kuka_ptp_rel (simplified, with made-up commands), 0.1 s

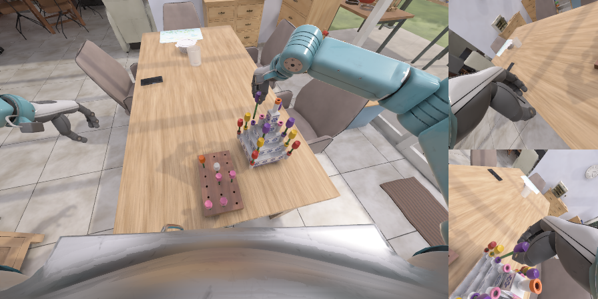R joints 83 38 -78 99 55 -72 50, 558 -141 319, 0 0 -100, 98 22 0, 20, tips 16 29 125, 21 64 125, 4 64 126. L joints 52 93 -52 123 71 -52 32, 419 401 319, 0 0 -100, -99 10 0, 41, tips 15 -19 124, 21 -75 126, 4 -75 125. Torso joints 388. Base. Head -2 57. Camera 112 -3 671, 54 -2 -84, -4 -100 0

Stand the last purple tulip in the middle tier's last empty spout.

R: PTP_REL {A1 -0.29, A2 -0.10, A3 -0.32, A4 0.02, A5 -0.59, A6 -0.06, A7 0.10}
R: GRIP(5.2)
L: GRIP(41.9)
